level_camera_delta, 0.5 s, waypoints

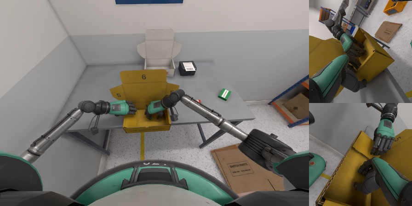R -3 549 305, -1 100 3, -100 -1 2, 31, tips 16 23 124, 21 70 126, 4 70 125, -12 70 122, -27 72 109. L -154 517 314, 11 92 38, -99 15 -7, 42, tips 15 -23 124, 21 -79 125, 4 -79 125, -13 -75 122, -27 -78 109. Base. Head 0 52. Camera 1417, 0 80 60, 100 0 0

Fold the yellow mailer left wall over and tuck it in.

R504513498499500498505t501496501i500501500m500500500l500500500 L492513510534497520489t500495500i500509500m500505500r500504500l500505500 B500500500 E499500
